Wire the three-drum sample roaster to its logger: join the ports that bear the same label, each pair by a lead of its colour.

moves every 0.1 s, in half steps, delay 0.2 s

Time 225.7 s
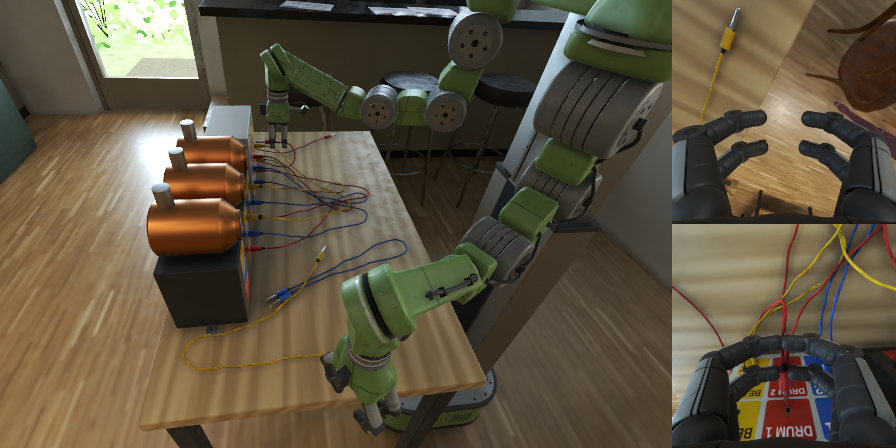C542 R463638495498600500510500400000t518493630i518504630m482511629r482489629e537593476 L518645305500600500559500420034t518525631i518475631m482475630r482525631e577604351

R490496498
R490498498
R490498498
R490496498
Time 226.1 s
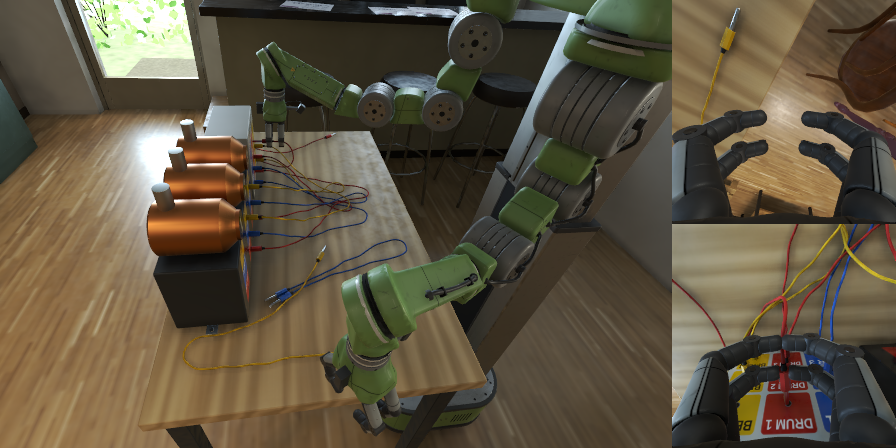C542 R461637495498600500510500400000t518493630i518504630m482511629r482489629e536592476 L518645305500600500559500420034t518525631i518475631m482475630r482525631e577604351

R492498499m500470476
R492498499498500501500
R492498499
R489496499500500503500
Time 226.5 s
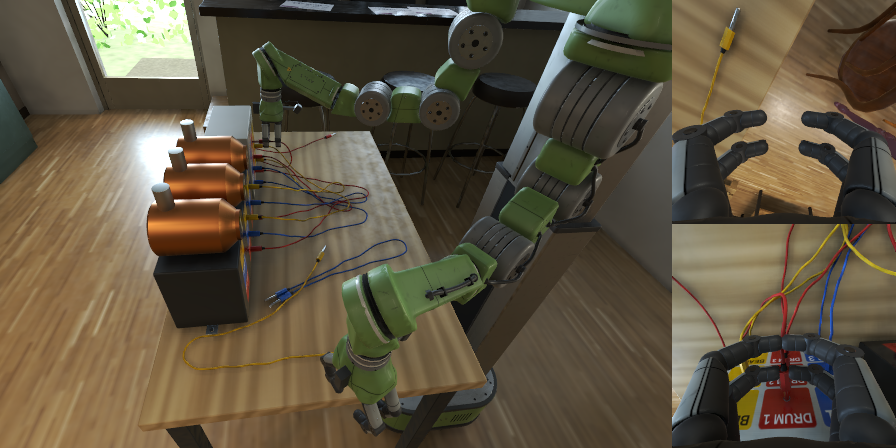C542 R459637495498600500510500400000t518493630i518504630m482511629r482489629e533591477 L518645305500600500559500420034t518525631i518475631m482475630r482525631e577604351

R486498499
R486498499500500503500
R489498499498500504500
R486496499500500506500
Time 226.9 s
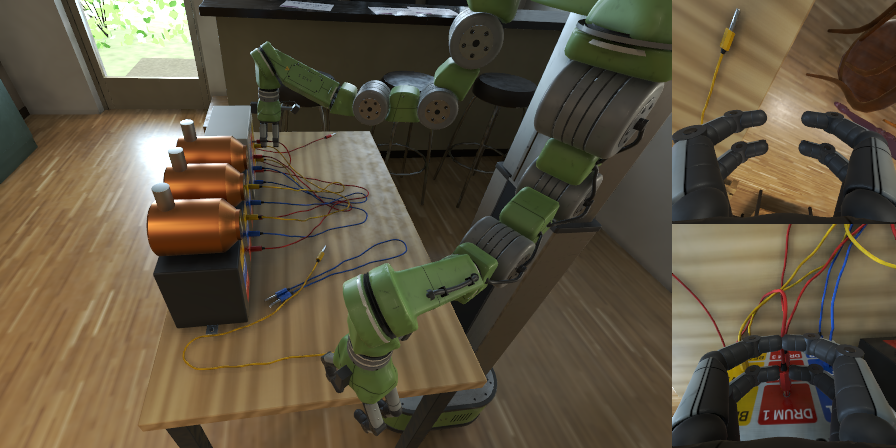C542 R457637495497600500510500401000t518493630i518504630m482511629r482489629e532591477 L519645305500600500559500420034t518525631i518475631m482475630r482525631e577604351

R485496497
R482496497
R480498499
R483496499
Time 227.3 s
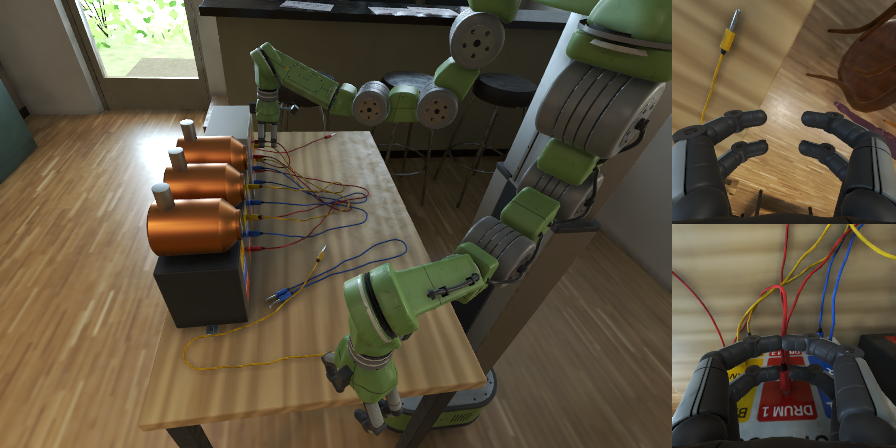C542 R455637494494600499510500401000t518493630i518504630m482511629r482489629e531592477 L519644305500600500559500420034t518525631i518475631m482475630r482525631e576604350

R486496499
R483496499
R477496498
R473496497
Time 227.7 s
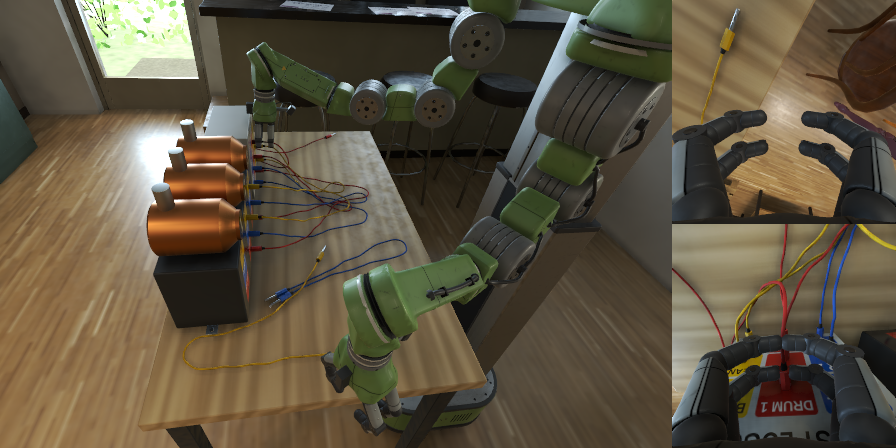C542 R453637494494600499510500401000t518493630i518504630m482511629r482489629e529591477 L519644305500600500559500420034t518524631i518475631m482475630r482525631e576604350

R469496498
hold
R492506499500500500500 B500500500
hold
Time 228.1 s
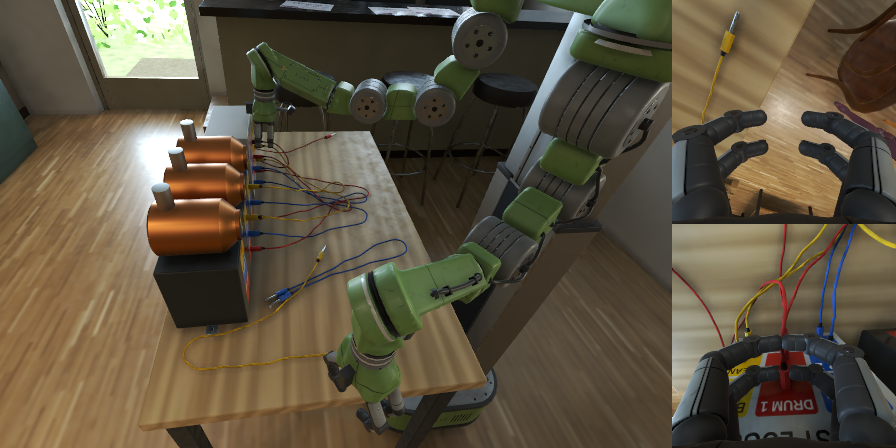C542 R453637494494600499510500400000t518493630i518504630m482511629r482489629e528591477 L520644305499600500559500420034t518525631i518475631m482475630r482525631e576604350

hold
R492502499500500497500m500470477r500529478
hold
hold
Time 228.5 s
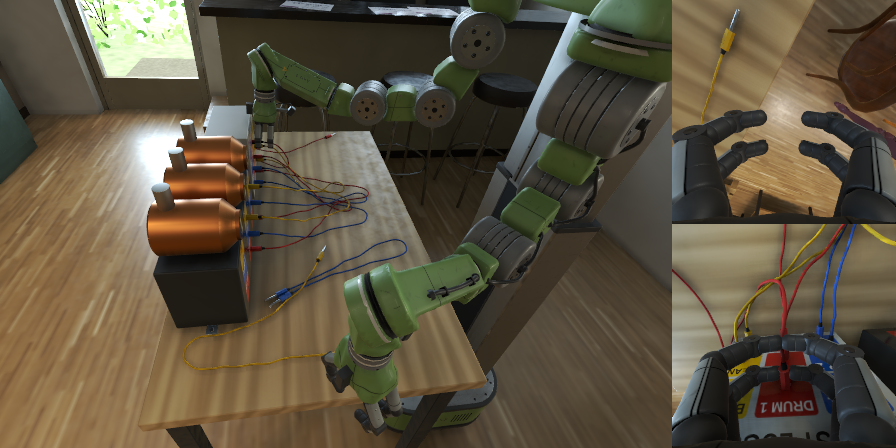C542 R453638494493600499510500400000t518493630i518504630m482511629r482489628e530592477 L519644305500600500559500420034t518525631i518475631m482475630r482525631e576604350

R498504501
R507502502
R507504502
hold
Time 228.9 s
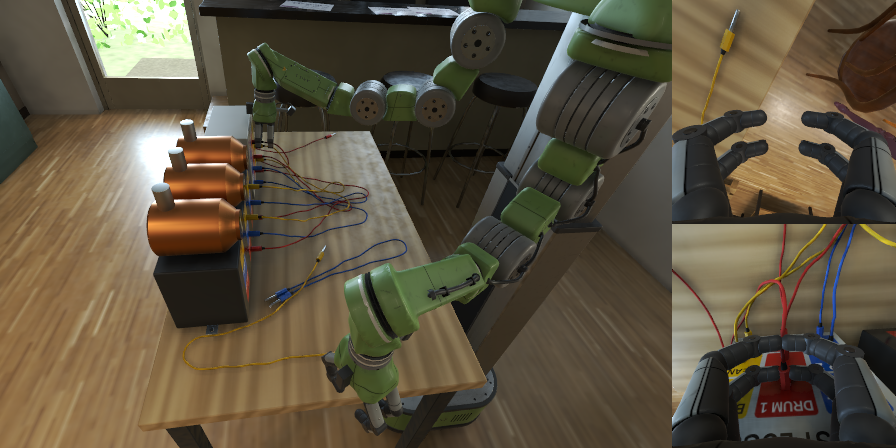C542 R453638494493600499510500400000t518493630i518504630m482511629r482489628e530592477 L519644305500600500559500420034t518525631i518475631m482475630r482525631e576604350

hold
Rt500520484i500471473e494508502 L499500511t500503500i500497500m500497500r500503500
R504504502t500512489i500480482m500479485r500521486 L493502522t500508501i500492502m500491502r500509502
Rt500496498i500501495m500497497r500503497 L481506543t500511506i500486509m500486509r500514509
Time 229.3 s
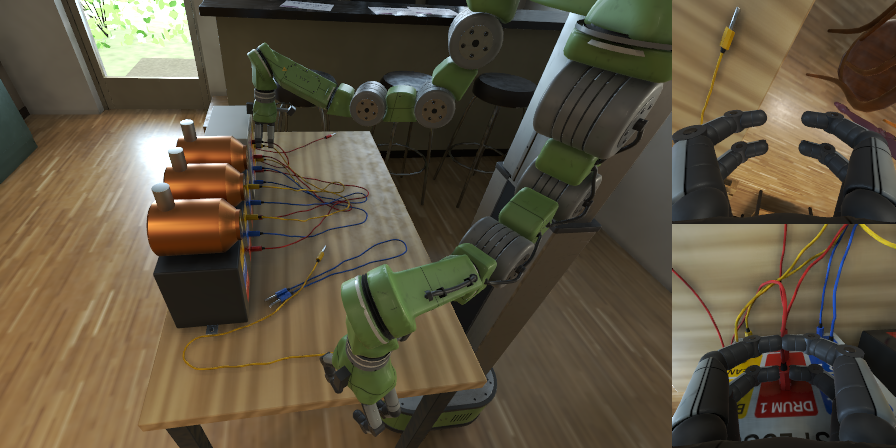C542 R453638494494600499510500400000t518493630i518504630m482511629r482489629e530592477 L518645305500600500559500420034t518525631i518475631m482475630r482525631e577604351

R504502502t500484500i500518500m500511501r500488501 L473508560t500515513i500487514m500487514r500514514
R513494502t500483502i500521501m500514502r500486502 L466514580t500515514i500488512m500489512r500512512
R522482504t500485502i500520503m500515502r500485503 L459516591t500511509i500491508m500491508r500509508
R538466507t500495501i500509501m500507501r500493502 L458516595r500505503
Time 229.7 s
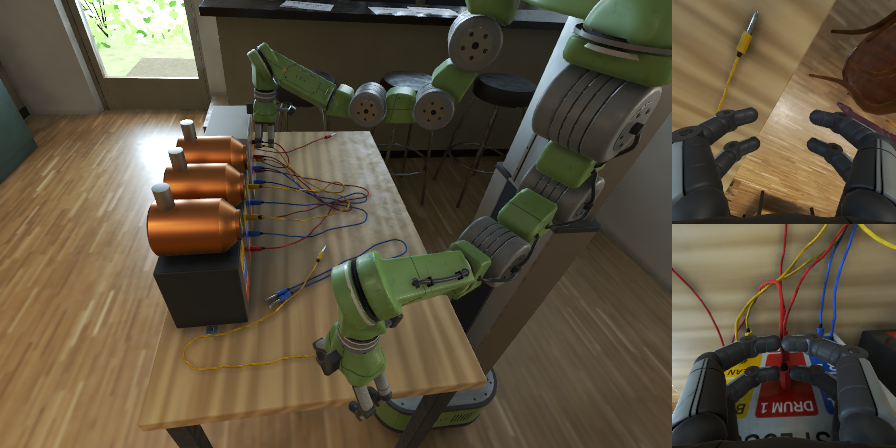C542 R453638494494600499510500400003t518488629i518507628m482514629r482487628e530593477 L514646313500600500559500420058t518536638i518462639m482462639r482538639e576606353

R554462511500496500500i500502500m500502500r500498500 L458516595
R563474527500488497500m500499500r500501500 L456516593
R566492543500478497500 L456518593
R565512560500470494500m500499500 L455518595501502502500
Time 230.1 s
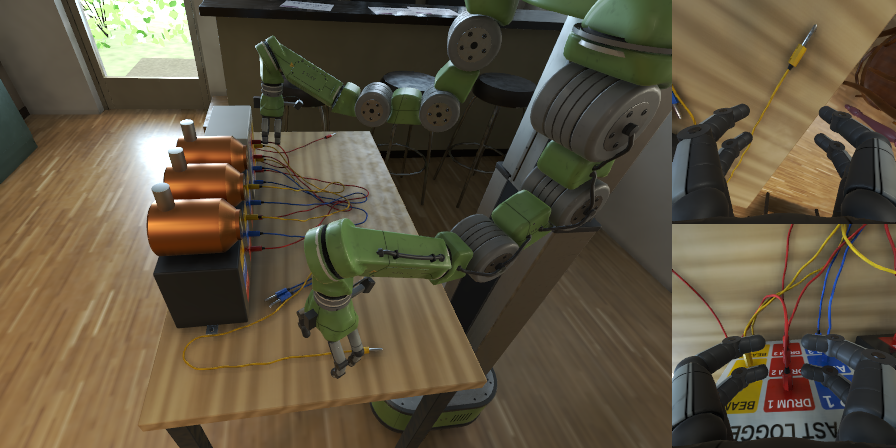C542 R460632496494600499511500401035t518475631i518525630m482526631r482474631e536592477 L505650332501600499559499420078t518547647i518453647m482453647r482546647e575609358

R564526571500462494500 L455516595
R563530576502460496500 L458516589
R564530574502460496500 L466518577
R566528573503460497500 L478522554
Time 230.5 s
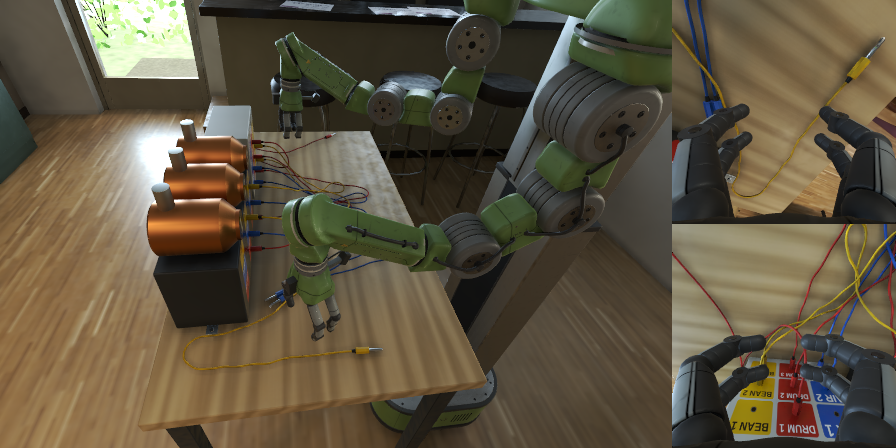C542 R474634507497600498530499405034t518475631i518525630m482525630r482475631e544592480 L496653351500600499559499419078t518547647i518453647m482453647r482546647e569612362

R564528571503460497500 L488522529
R562526568503460497500 L498516510
R556526565505462496500 L501510502
R543520550503472497500
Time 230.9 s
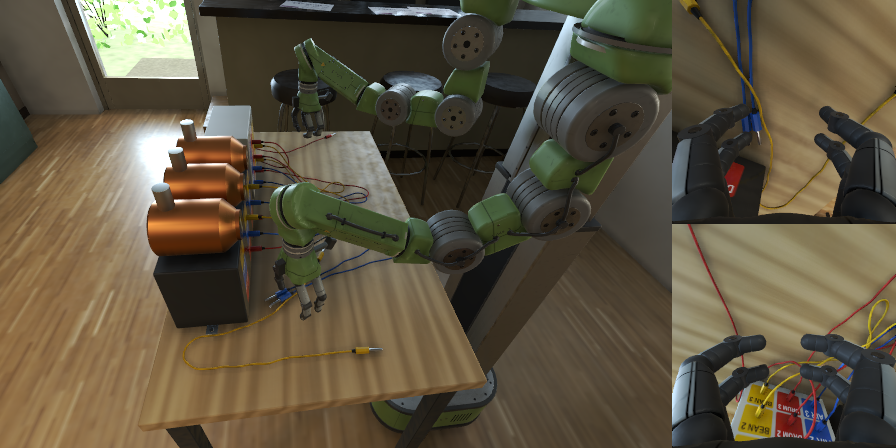C542 R486640522499600499556500417034t518475631i518525630m482525630r482475631e552594484 L490658364500600499559499419078t518547647i518453647m482453647r482546647e565613365

R530514532502480499500
R517506517502488499500
R509500508
hold
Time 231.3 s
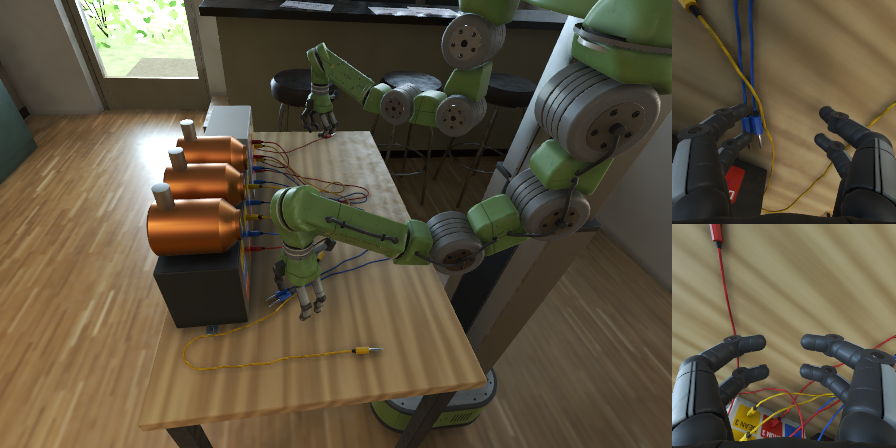C542 R496645534500600500573499432034t518475631i518525630m482525630r482475631e555595487 L490659364500600500559500419078t518547647i518453647m482453647r482546647e565614365

R503498500
hold
R502498499
hold
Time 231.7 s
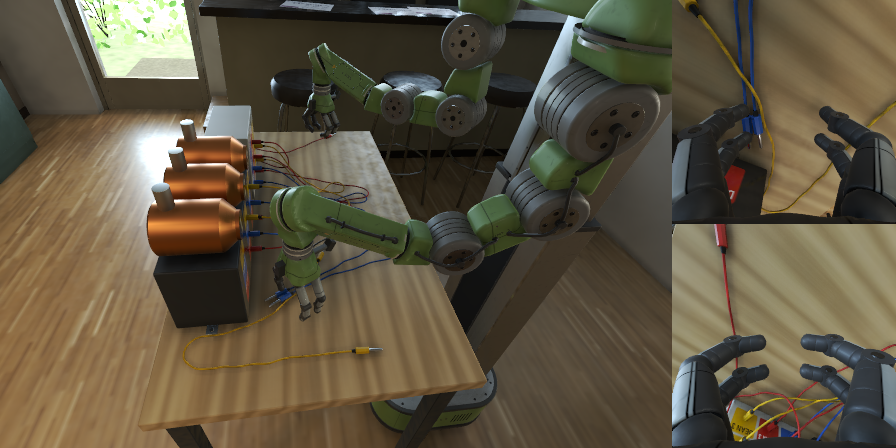C542 R496645535501600500574499433034t518475631i518525630m482525630r482475631e555595487 L490659364500600500559500419078t518547647i518453647m482453647r482546647e565614365

hold
R500496497 L502500496
hold
R502496496
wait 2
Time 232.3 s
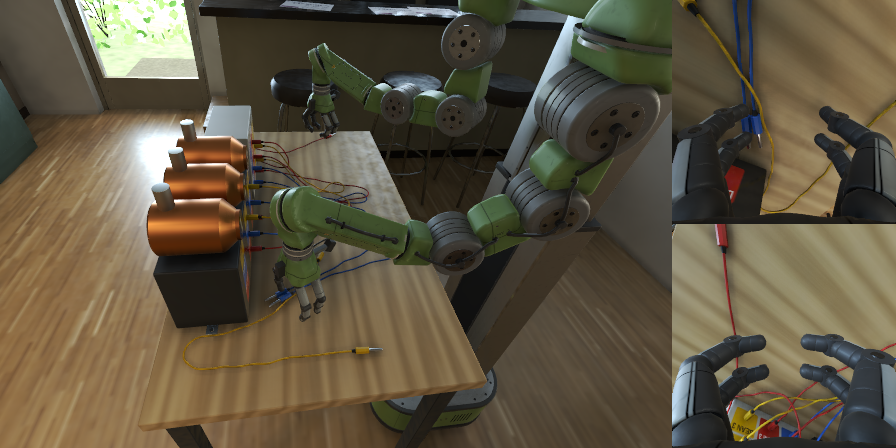C542 R496645535501600500574499433034t518475631i518525630m482525630r482475631e555594487 L490659364500600500559500419078t518547647i518453647m482453647r482546647e565614365

R502498499
L502500499500504500500t500495497i500504498m500505498r500495497
L502500499500510500500t500490491i500510490m500510490r500489489
L500502500501524502500t500487487i500512487m500512487r500487485
L500504503500540503500t500487487i500512486m500511486r500489487
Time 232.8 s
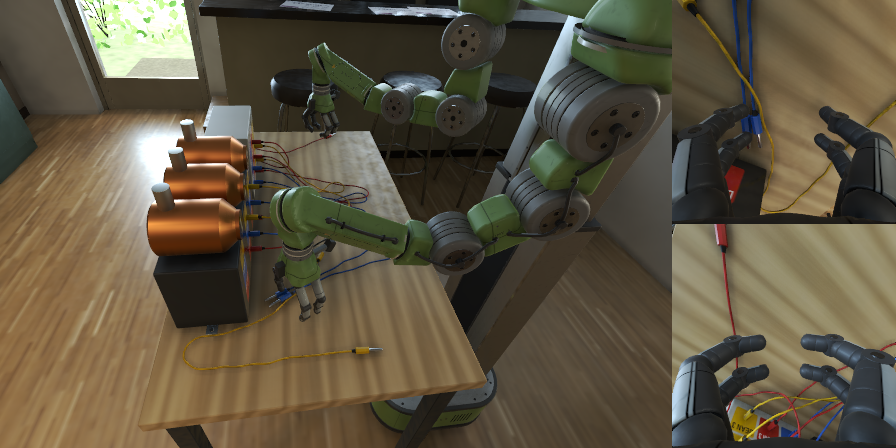C542 R496645534501600500574499433034t518475631i518525630m482525630r482475631e555594487 L490660364500600500557500418073t518544645i518456646m482456646r482543645e565614365

L497506503498556501500t500490494i500503499m500503499r500499500
L494506505498568501500t500493501i500513499m500513499r500488499
L491506505501576502500t500507505i500502498m500502498r500497499
L491508505501578502500t500503498i500500495m500501495r500499496
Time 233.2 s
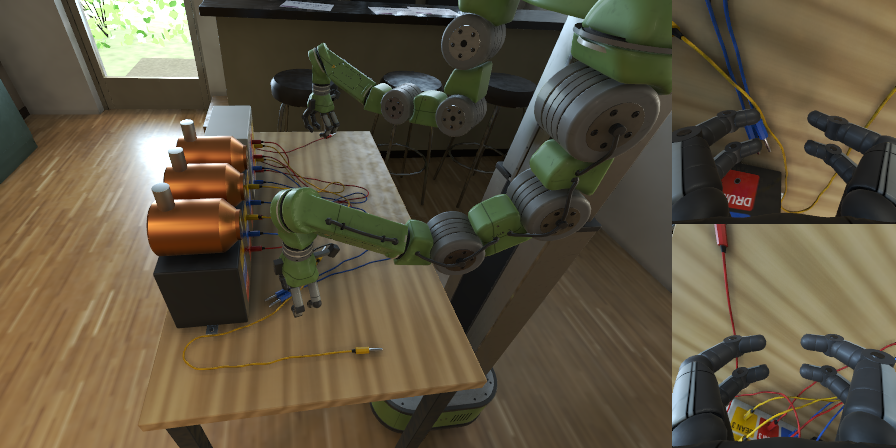C542 R496645534501600500574499433034t518475631i518525630m482525630r482475631e555594487 L489660364499600500535500406046t518530632i518468633m482468633r482531632e565614366

L490506504500578503500t500502495i500497496m500497496r500502497
L488508505500578503500t500496495i500499499m500499499
L487508506501578502500t500494498i500513495m500512495r500488495
L487506506501574502500t500502500i500501500m500501500r500501500
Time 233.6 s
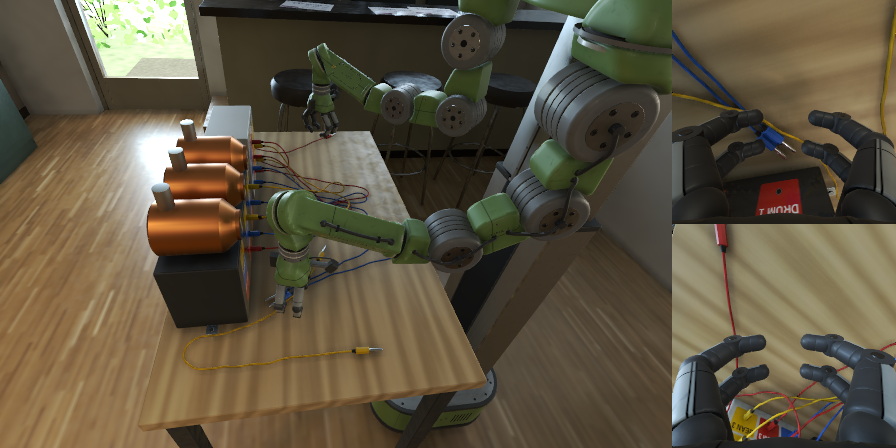C542 R496645534501600500574499433034t518475631i518525630m482525630r482475631e555595487 L487662366498600500480500402045t518531632i518471631m482471631r482528631e564613366

L488504505501564502500t501500500r500502501
L490504504501546502500t500501500
L494502502501528502500m500497501
L498500501501514502500
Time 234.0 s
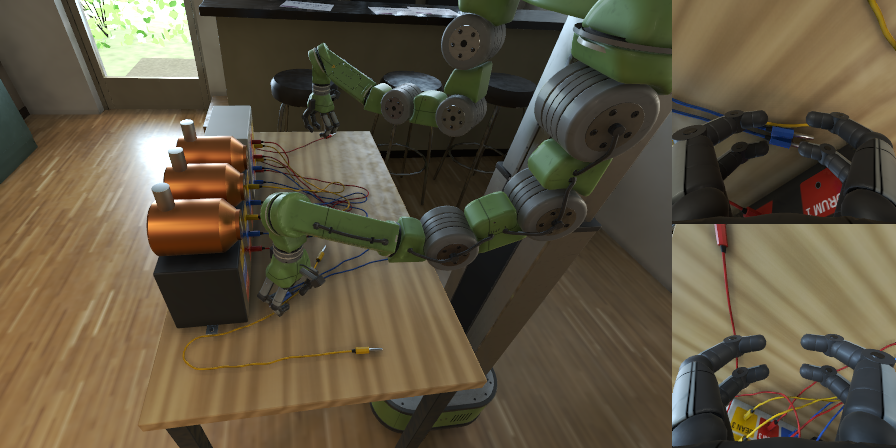C542 R496645534501600500574499433034t518475631i518525630m482525630r482475631e555595487 L484664367498600502434501425039t518530631i518475630m482475630r482526630e562611366

L502498499501506502500
hold
L502500499
L502500499500500500500
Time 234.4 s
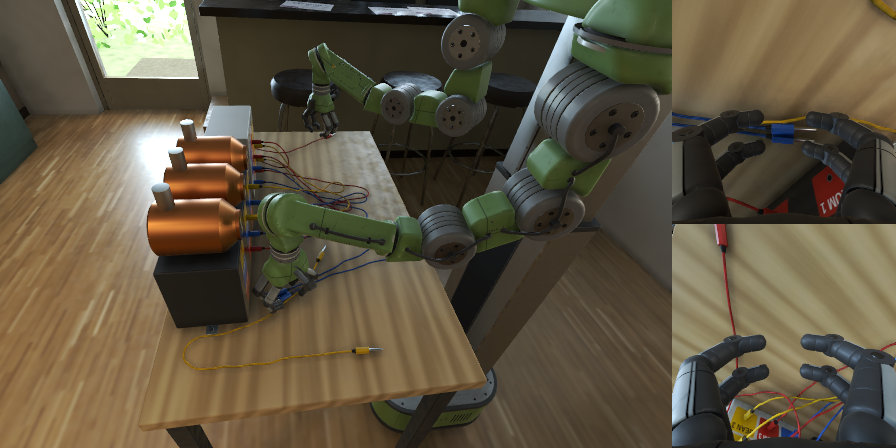C542 R496645534501600500574499433034t518475631i518525630m482525630r482475631e555594487 L483664368498600503424501435041t518529631i518472631m482472630r482528631e561611366

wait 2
L502500499
L502506499
L502510499
L503510497
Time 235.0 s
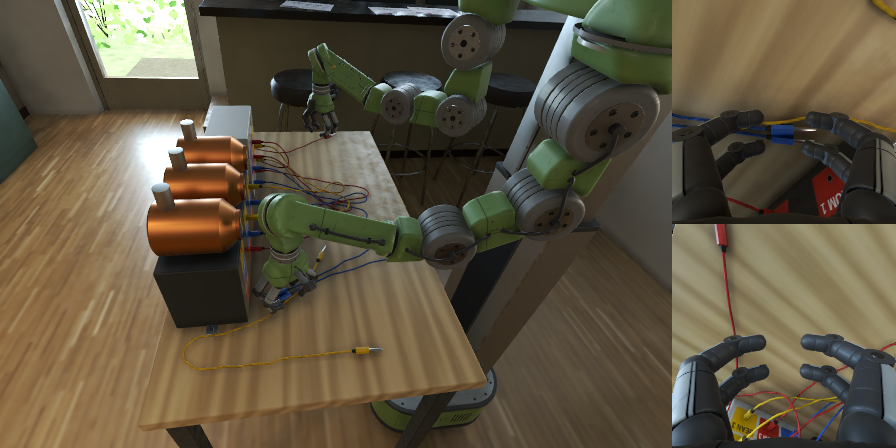C542 R496645534501600500574499433034t518475631i518525630m482525630r482475631e555594487 L483664368498600503424501435041t518529631i518472631m482472630r482528631e561611366

L503510497
L502510499498500501500
L502510499
L503510500
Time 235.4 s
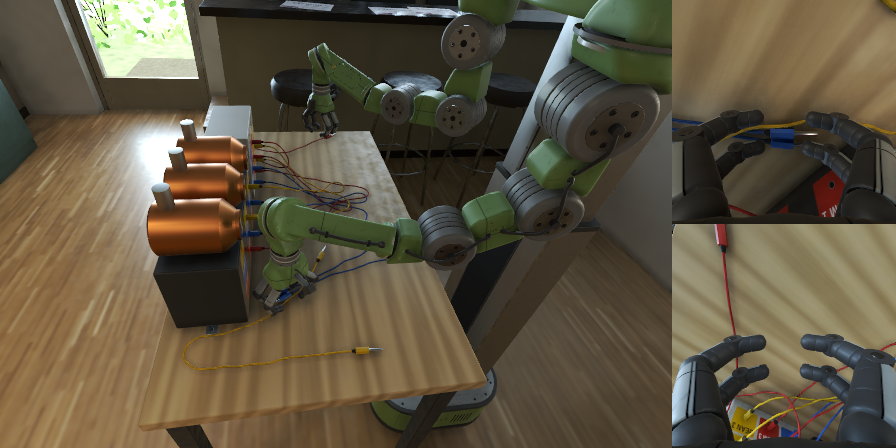C542 R496645534501600500574499433034t518475631i518525630m482525630r482475631e555594487 L483667367498600503424501435041t518529631i518472631m482472630r482528631e561612366

L504512499
L503512497
L502510496
hold
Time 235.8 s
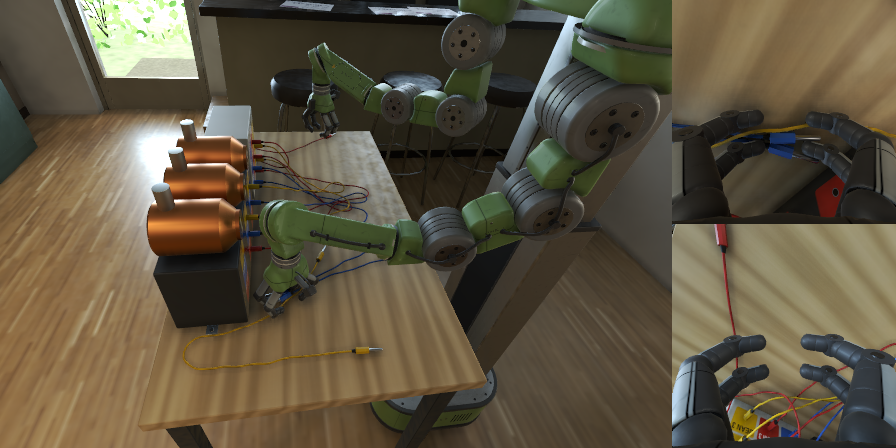C542 R496645534501600500574499433034t518475631i518525630m482525630r482475631e555595487 L483669368498600502424500435041t518529631i518472631m482472630r482528631e562612366

L502500499
hold
hold
Lm500500501
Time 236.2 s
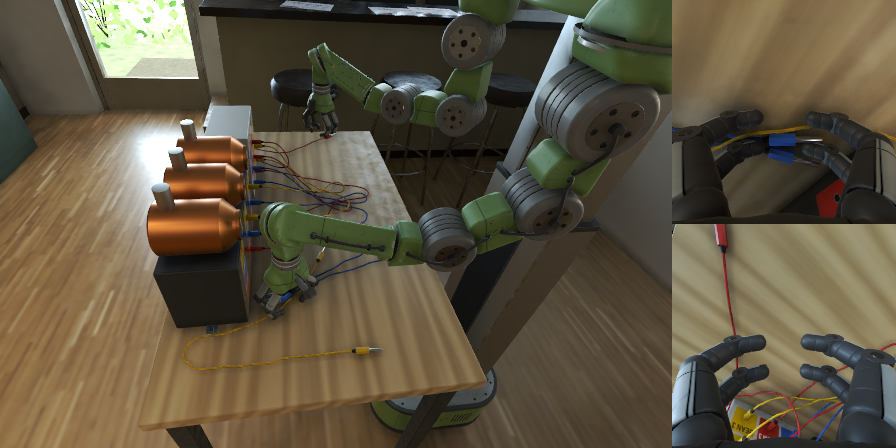C542 R496645534501600500574499433034t518475631i518525630m482525630r482475631e555595487 L483670367498600502424500435041t518529631i518472630m482471630r482528631e561612366

L505500496
L508500491
L516502481501502502500
L525500471
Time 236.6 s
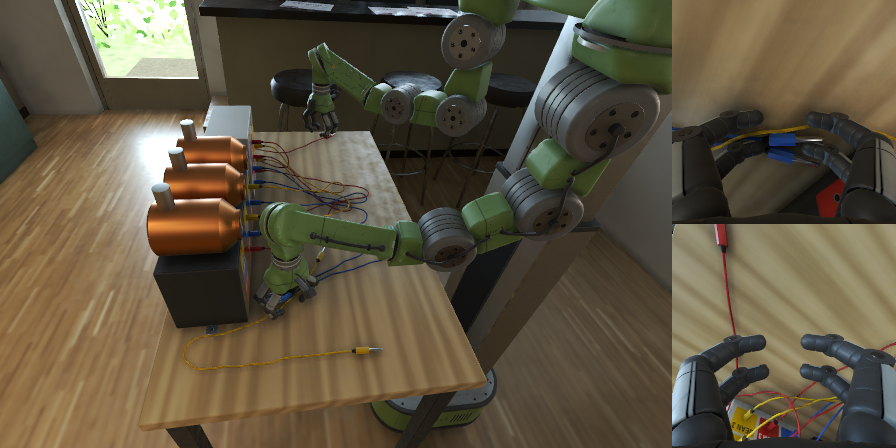C542 R496645534501600500574499433034t518475631i518525630m482525630r482475631e555594487 L483670367498600502424500435041t518529631i518472630m482471631r482528631e562613366

L532500464
L535500461i500499501
L529494467
L517482480
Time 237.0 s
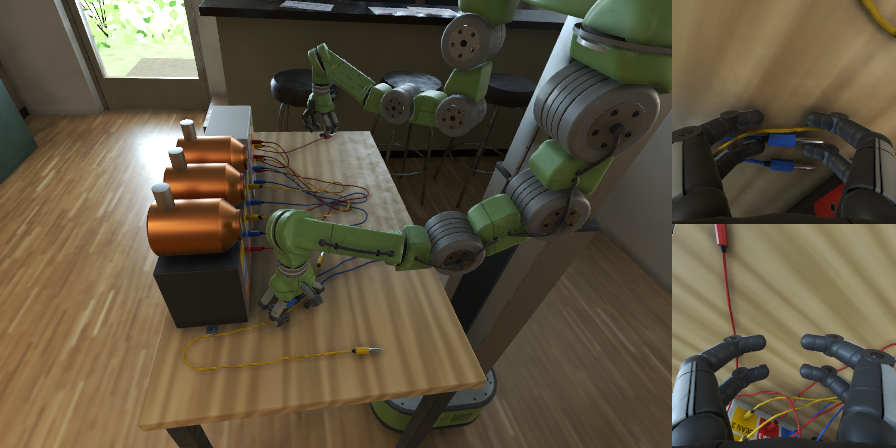C542 R496645534501600500574499433034t518475631i518525630m482525630r482475631e555594487 L487670362497600503423500436041t518529631i518472630m482471631r482528631e566614364

L506472492
L500466500
L500470503m500500499
L500480503
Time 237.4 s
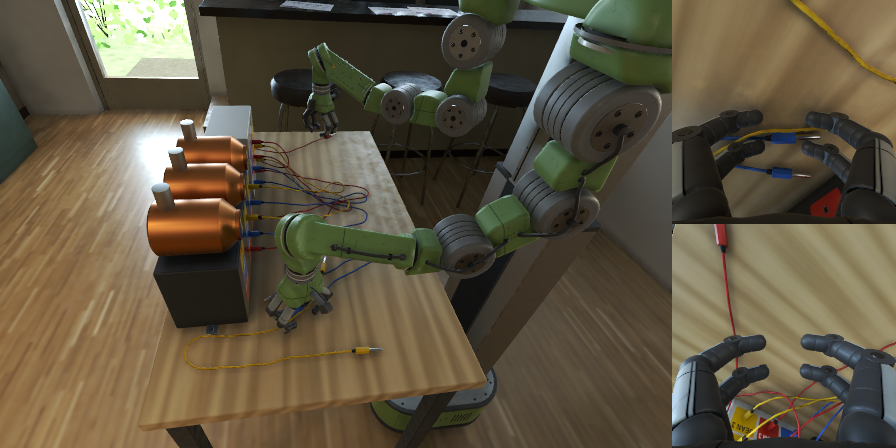C542 R496645534501600500574499433034t518475631i518525630m482525630r482475631e555594487 L491667358497600503423500436042t518529631i518471631m482471631r482528631e569614363

hold
hold
L502498499
hold
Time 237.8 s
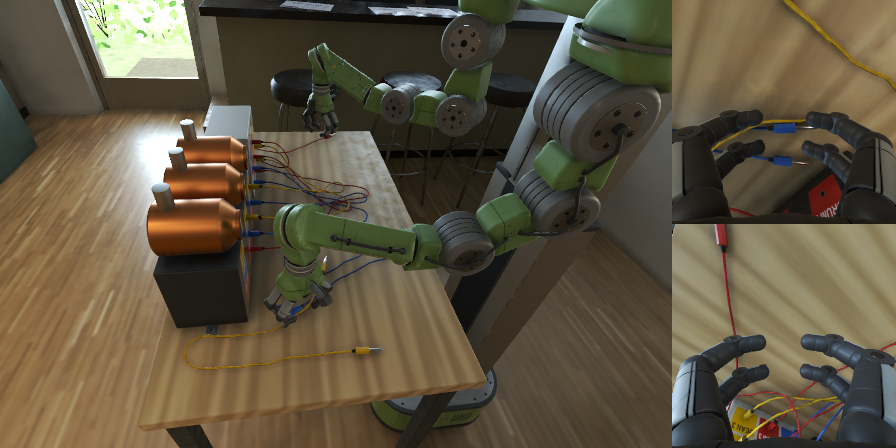C542 R496645534501600500574499433034t518475631i518525630m482525630r482475631e555594487 L491663358497600503423500436042t518529631i518471631m482472630r482528631e568612363

hold
L505494503500504500500t500496500i500504499m500504500r500497500
L512488511500512500500t500494498i500510496m500509497r500491497
L524480522500524500500t500498500i500502499m500502500r500498500
L534476534500534500500t500497499i500506498m500505498r500494498
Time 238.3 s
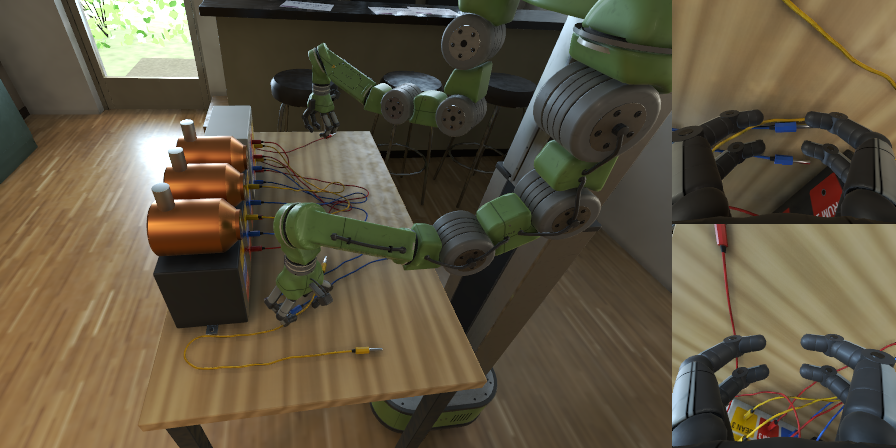C542 R496645534501600500574499433034t518475631i518525630m482525630r482475631e555594487 L491661360497600503421500439035t518526630i518475630m482475630r482525630e569612364

L544476544500544500500t500490496i500515494m500515494r500485493
L550480552499548498500t500501500i500501501m500501501r500499500
L552488558499550498500t500503502i500495503m500495503r500505503
L554494559500552500500r500510505
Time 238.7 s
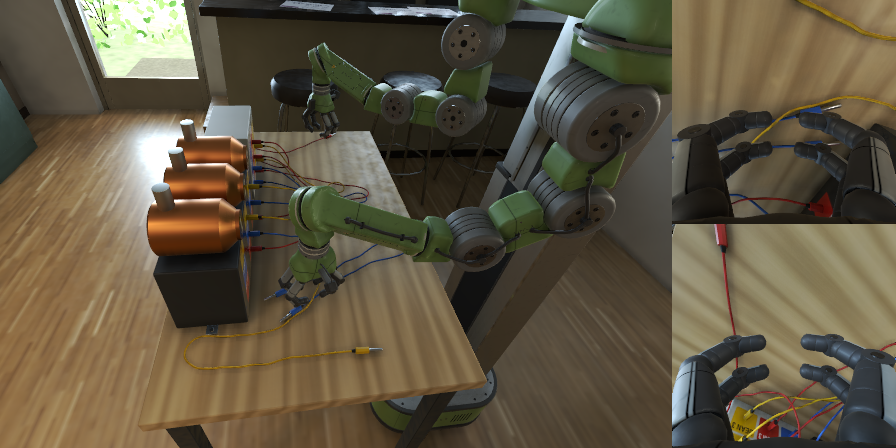C542 R496645534501600500574499433034t518475631i518525630m482525630r482475631e555594487 L498657367498600503409499459019t518519628i518484626m482484626r482516626e574611365

L554500559502550499500
L550502558502548499500
L536506548502540499500
L517510535502532499500
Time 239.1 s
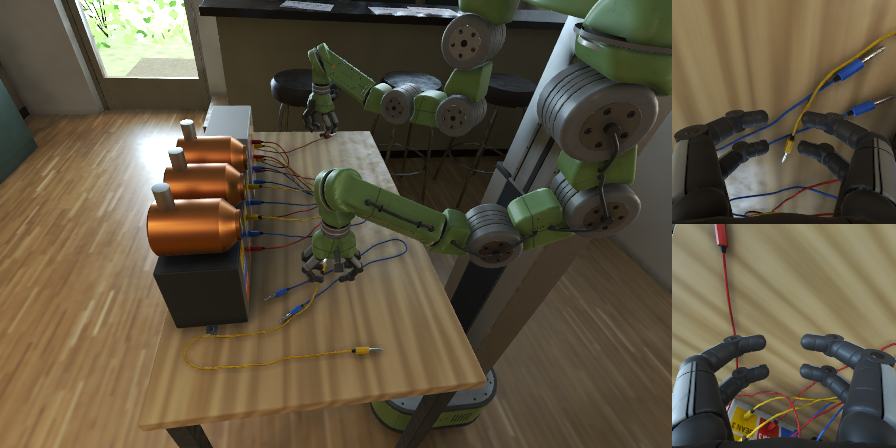C542 R496645534501600500574499433034t518475631i518525630m482525630r482475631e555594487 L510656381499600503400499499033t518525631i518476631m482476631r482524631e585610368

L487514519502522499500
L461516507500512500500
L453514498500506500500
L461510494
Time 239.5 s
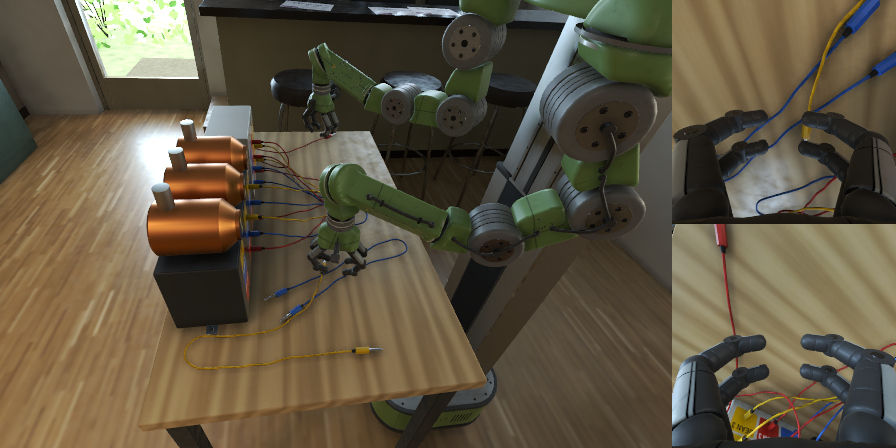C542 R496645534501600500574499433034t518475631i518525630m482525630r482475631e555594487 L510659386501600503401500516033t518525631i518476631m482476631r482524631e585610368

L475504492501500502500
L488502495
hold
hold
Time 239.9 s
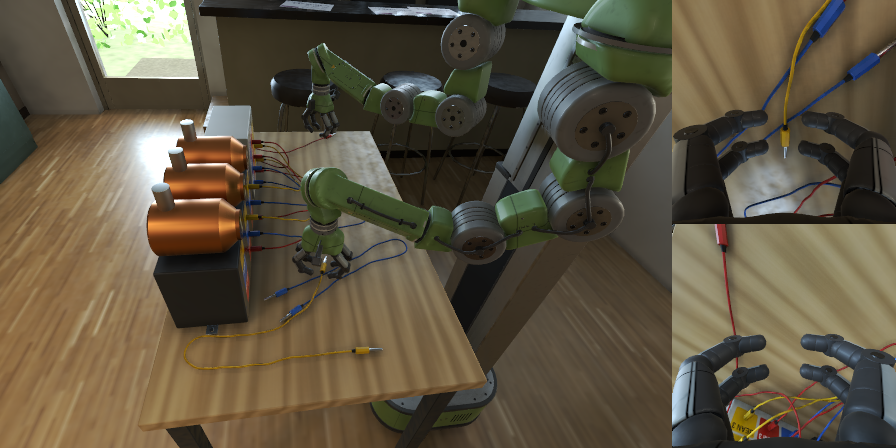C542 R496645534501600500574499433034t518475631i518525630m482525630r482475631e555595487 L502661385501600503401500517033t518525631i518476631m482476631r482524631e577610369

hold
hold
L501506502t500493500i500505500m500505500r500495500
L501514504500498500500
L500526506i500505500m500505500r500495500
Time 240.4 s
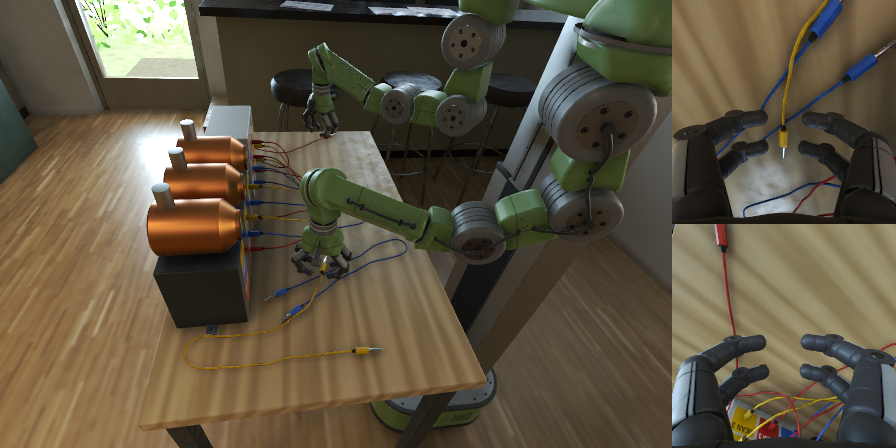C542 R496645534501600500574499433034t518475631i518525630m482525630r482475631e555594487 L502661385501600503401500517033t518525631i518476631m482476631r482524631e577611370

L500532506500498500500i500504500m500504500r500496500
L501532504501498502500t500498497i500508496m500508496r500492496
L501528502501498502500t500501500i500502500m500502500r500498500
L502518499t500499499i500505498m500505498r500495498
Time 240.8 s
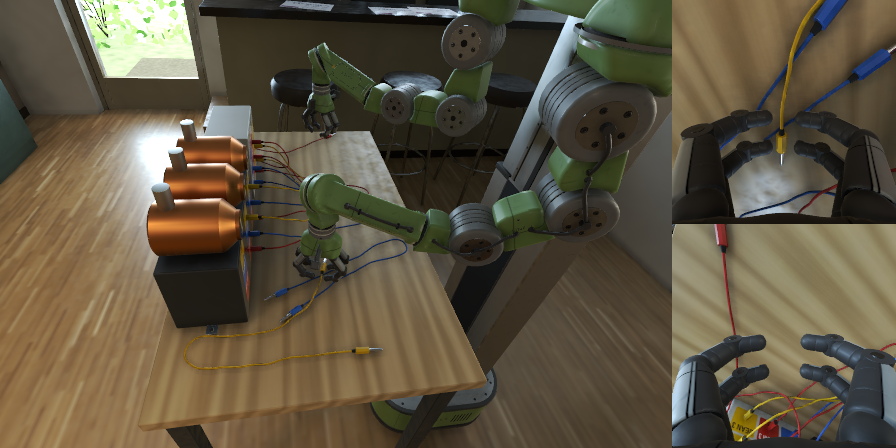C542 R496645534501600500574499433034t518475631i518525630m482525630r482475631e555594487 L502666387501600503401501516021t518518631i518481631m482481631r482519631e576612370

L502510499t500492496i500513494m500513494r500487494
L503506497t500500501i500498501m500498501r500502501
Lt500502503m500495503
Lt501505504m500494503r500507503
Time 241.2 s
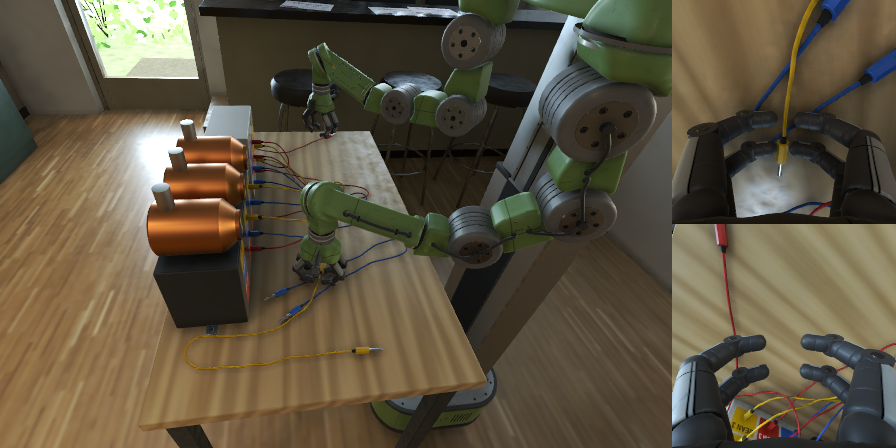C542 R496645534501600500574499433034t518475631i518525630m482525630r482475631e555594487 L501670387500600503401500515012t518516629i518488628m482487628r482512628e577614370

Lt501505504m500493504
Lt501506504m500493504r500501501
Lm500493504
Lt500507503m500492504
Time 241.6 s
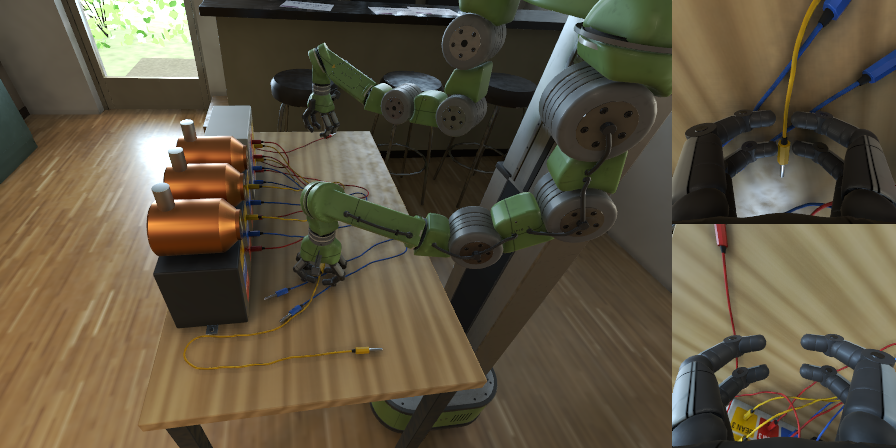C542 R496645534501600500574499433034t518475631i518525630m482525630r482475631e555594487 L501670387500600504401500515015t519514629i518483630m482486629r482518631e577614370

Lt500507503m500491504
Lt500500502i500502500m500498503r500497499
L503506497t500496501i500505500m500502502r500494499
L505508496m500503502
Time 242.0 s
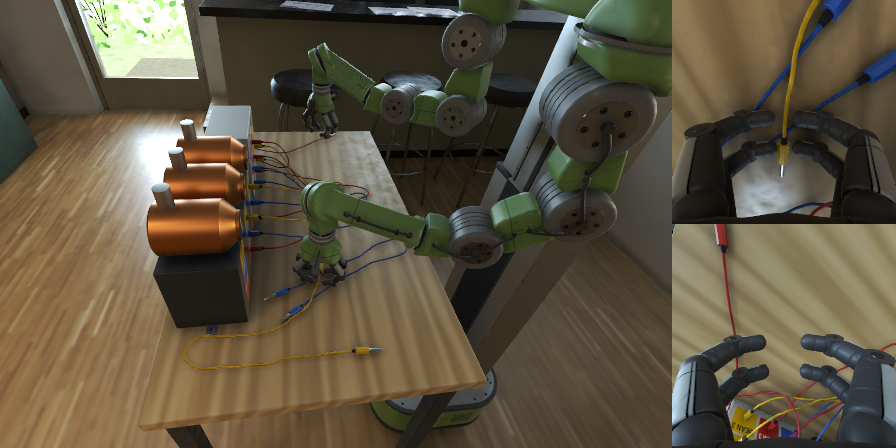C542 R496645534501600500574499433034t518475631i518525630m482525630r482475631e555595487 L501670387500600504401499515017t519516630i518483630m482485629r482517631e577614370

Lt500495500i500505500m500504501r500495500
L505508496499500498500i500505500m500499500r500500501
Lt500496500m500498501r500501500
Lt500496500i500505500m500498501
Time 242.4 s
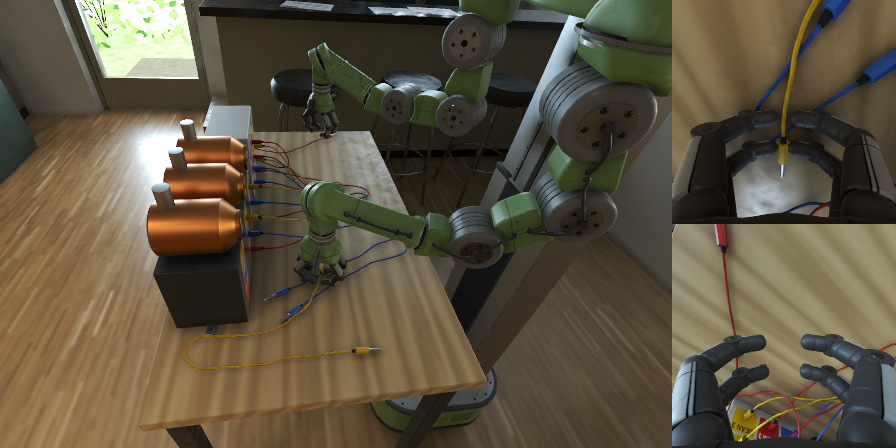C542 R496645534501600500574499433034t518475631i518525630m482525630r482475631e555594487 L501670387500600504401499515009t519513631i518488630m482486630r482513631e577614370

L505508496t500496500i500505500
Lt500496500i500505500
Lt500496500i500505500m500499501
Lt500501500i500501500
